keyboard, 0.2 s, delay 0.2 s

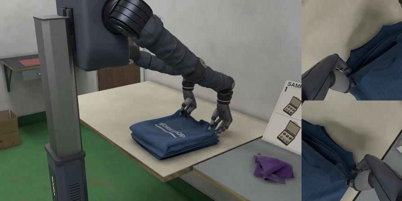R 266 624 1399, -56 73 -38, 58 68 45, 2, tips 16 33 126, 24 49 125, 3 51 127, -13 47 121, -27 49 109. L 149 623 1576, -57 73 -38, -64 -68 -36, 3, tips 16 -34 124, 19 -52 126, 4 -51 125, -13 -47 122, -28 -49 109. Base. Camera 1489, -1 32 95, 100 2 0

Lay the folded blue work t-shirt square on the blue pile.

R> a2 r1 w1 e1 x2 L> a1 w2 x3
